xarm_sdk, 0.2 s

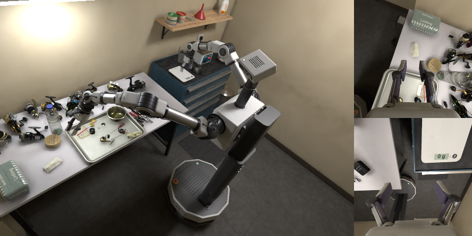R 680 -248 999, 0 0 -100, 0 -100 0, 96. L 565 785 999, -2 61 -79, 96 23 15, 31. Camera -225 1028 1940, 40 -60 -70, -69 -70 21
right.set_servo_cartesian([680.1, -247.9, 999.2, 179.9, 0.1, -0.1])
right.set_gripper_position(850)
left.set_servo_cartesian([564.7, 785.3, 998.7, 169.1, -36.5, 109.8])
left.set_gripper_position(275)

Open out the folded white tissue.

right.set_servo_cartesian([679.8, -247.8, 999.4, 179.9, 0.0, -0.1])
left.set_servo_cartesian([578.3, 822.3, 993.0, 170.3, -41.6, 100.0])
left.set_gripper_position(231)
